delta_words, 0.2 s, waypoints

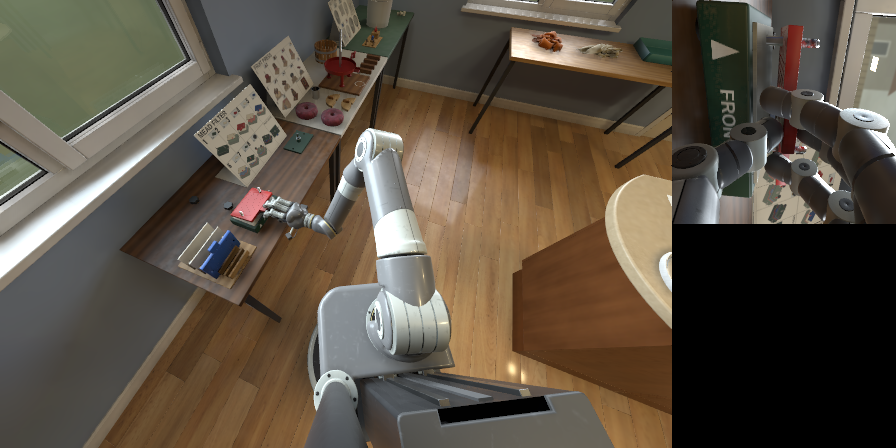R -282 787 541, -94 6 34, -6 -100 2, 10, tips 0 -13 176, 30 -9 172, 0 20 180, -30 -5 172. Base. Camera 1605, 0 86 51, 100 0 0

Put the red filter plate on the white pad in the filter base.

R left 1 open 10t500492500i500515503m500506499r500514503 B500500500
